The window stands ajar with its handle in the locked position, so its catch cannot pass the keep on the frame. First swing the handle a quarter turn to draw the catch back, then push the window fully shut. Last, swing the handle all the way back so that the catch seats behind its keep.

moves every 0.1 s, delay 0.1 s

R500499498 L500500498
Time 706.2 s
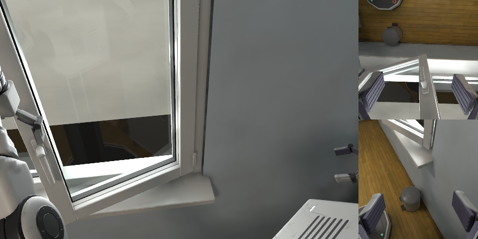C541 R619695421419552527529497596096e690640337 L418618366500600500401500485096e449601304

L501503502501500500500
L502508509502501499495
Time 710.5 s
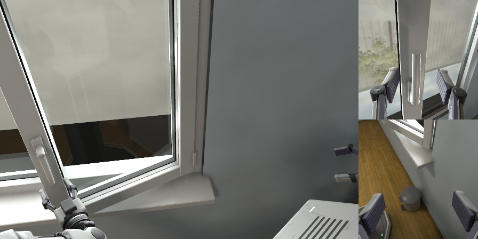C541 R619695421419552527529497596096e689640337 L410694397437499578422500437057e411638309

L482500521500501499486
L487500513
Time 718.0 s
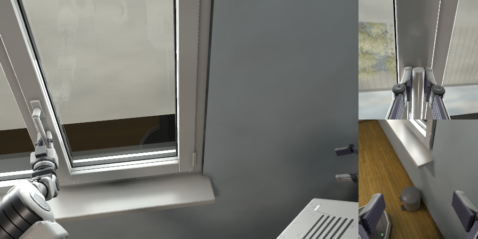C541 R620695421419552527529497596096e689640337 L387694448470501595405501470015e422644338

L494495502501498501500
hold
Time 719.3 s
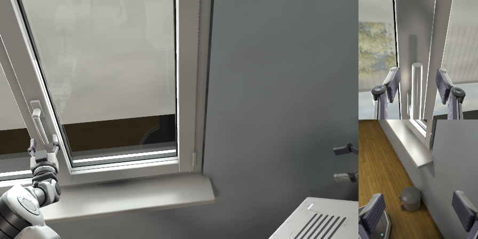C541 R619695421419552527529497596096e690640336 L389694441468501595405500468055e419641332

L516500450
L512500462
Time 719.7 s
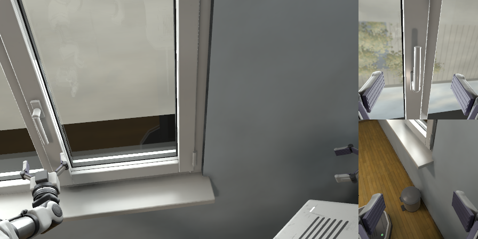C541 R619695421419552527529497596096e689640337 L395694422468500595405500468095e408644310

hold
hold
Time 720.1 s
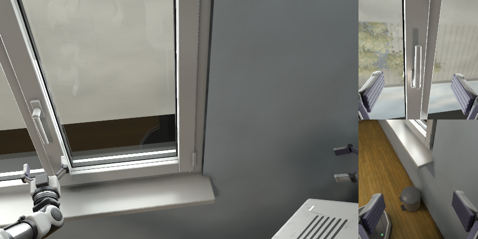C541 R619695421419552527529497596096e689640337 L396694421469501595405500469095e406646307

hold
L501499497
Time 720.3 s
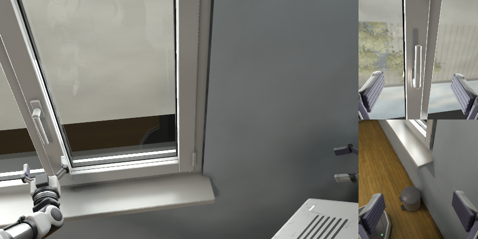C541 R619695421419552527529497596096e690640337 L396694421469501595405500469095e406646306

L501499497
hold
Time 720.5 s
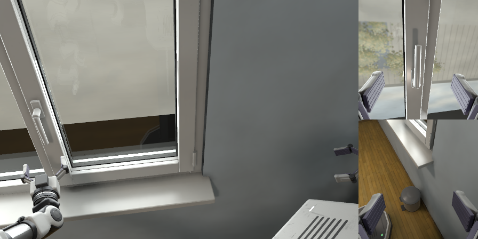C541 R619695421419552527529497596096e690640337 L396694420469500595405500469095e406646306

hold
hold
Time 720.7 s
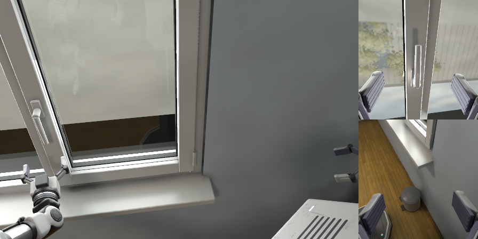C541 R619695421419552527529497596096e690640337 L396694420469501595405500469095e406646306

hold
hold
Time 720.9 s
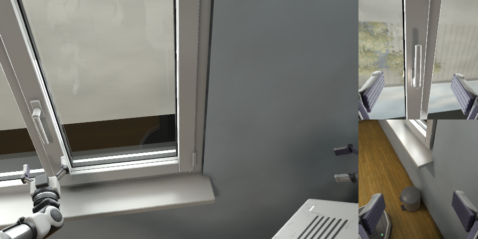C541 R619695421419552527529497596096e690640337 L396694420469501595405500469095e406646306

R501499498
hold
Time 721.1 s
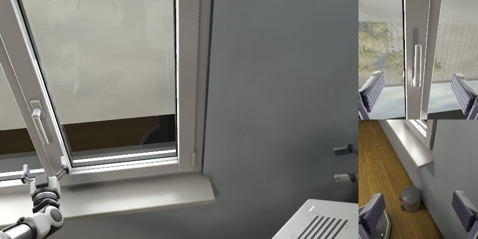C541 R619695421419552527529497596096e690640337 L396694420469500595405500469095e406646306

hold
hold
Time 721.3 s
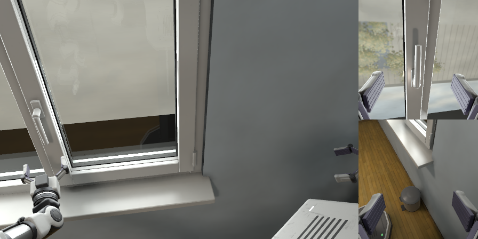C541 R619695421419552527529497596096e690640337 L396694420469501595405500469095e406646306

done
